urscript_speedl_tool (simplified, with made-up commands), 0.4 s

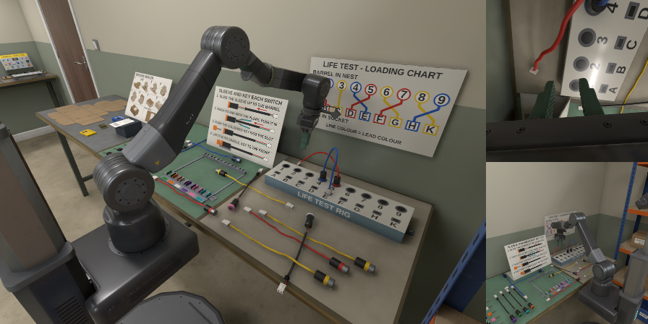R 234 451 901, -7 100 3, -45 -1 -89, 32. Base. Camera 605, -1 51 86, 100 2 0

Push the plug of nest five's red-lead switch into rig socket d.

speedl(in_tool([-0.015, -0.115, 0.106, 0.20, -0.26, 1.37]), a=5)
rq_move(180)
set_base([0.000, 0.000, 0.000])
